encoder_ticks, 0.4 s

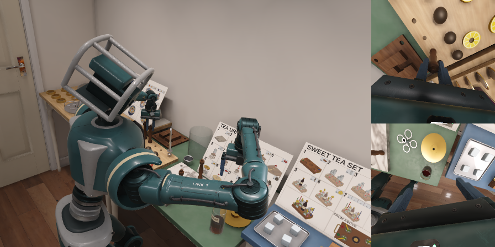R joints 105 52 -90 105 102 -98 12, 439 -233 285, 0 1 -100, 67 -74 0, 110. L joints 78 78 -87 84 -92 81 -116, 427 516 117, -1 0 -100, -84 54 1, 23. Torso joints 354. Base. Camera -192 -808 907, 49 74 -45, 85 -52 7
3247,2642,1020,3246,3212,928,2182,110,2936,2937,1058,3008,1006,2975,725,23,354,0,0,2048

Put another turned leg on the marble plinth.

3247,2643,1020,3246,3212,928,2182,110,2963,2945,1080,3025,1007,3024,734,1,354,0,0,2048
